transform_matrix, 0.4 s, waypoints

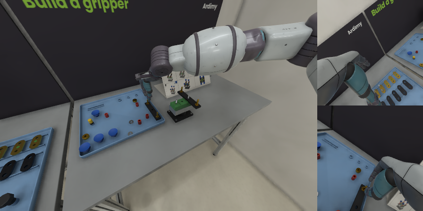R 734 -85 78, 1 0 -100, 97 25 1, 11, tips 22 36 154, 23 80 155, 8 54 93. L 505 547 357, 0 0 -100, -100 0 0, 119, tips 21 14 152, 30 -130 154, 6 -130 154. Base. Head -15 42. Camera 238 -21 441, 72 -19 -67, -26 -97 0
right matrix: -0.253 0.968 0.007 0.734 0.968 0.253 0.003 -0.085 0.001 0.007 -1.000 0.078; gripper: 0.011; thumb: 0.022 0.036 0.154; index: 0.023 0.080 0.155; middle: 0.008 0.054 0.093
left matrix: 0.000 -1.000 0.002 0.505 -1.000 0.000 0.000 0.547 0.000 -0.002 -1.000 0.357; gripper: 0.119; thumb: 0.021 0.014 0.152; index: 0.030 -0.130 0.154; middle: 0.006 -0.130 0.154
base: 0.000 0.000 0.000
head: -0.260 0.728

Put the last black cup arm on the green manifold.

right matrix: -0.260 0.965 0.004 0.734 0.965 0.260 0.001 -0.086 0.000 0.004 -1.000 0.043; gripper: 0.012; index: 0.023 0.081 0.155
left matrix: 0.000 -1.000 0.000 0.505 -1.000 0.000 0.000 0.547 0.000 0.000 -1.000 0.357
head: -0.258 0.727
